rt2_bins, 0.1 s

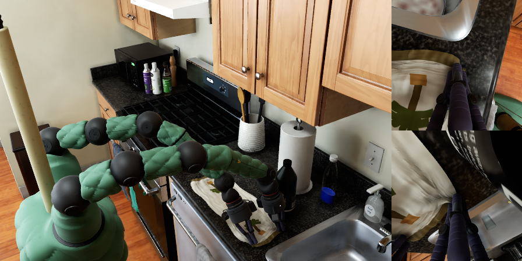R 719 -340 15, 15 -28 -95, 99 -1 16, 4. L 589 -339 17, 14 -58 -80, -74 -60 30, 5. Camera -7 -1103 1027, 39 78 -49, 88 -48 -5

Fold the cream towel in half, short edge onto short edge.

0 128 128 130 128 127 128 255 128 129 130 128 128 128 238
